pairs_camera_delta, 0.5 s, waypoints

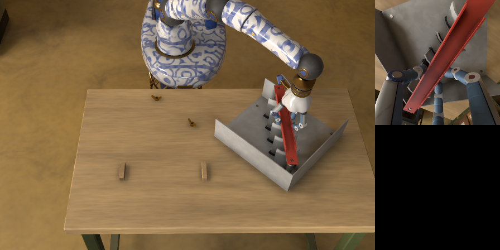R 329 -13 1472, -5 60 80, 100 2 5, 35, tips 0 -32 147, 17 14 145, -18 14 145. Base. Camera 2141, 1 -62 -79

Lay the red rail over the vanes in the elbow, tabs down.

position x=-1 y=+9 z=+11 grip=-15 thumb thumb_x=+0 thumb_y=+6 thumb_z=-2 index index_x=-2 index_y=-4 index_z=-2 middle middle_x=+2 middle_y=-3 middle_z=-1 | base forward=+0 left=+0 turn_left=+0.0
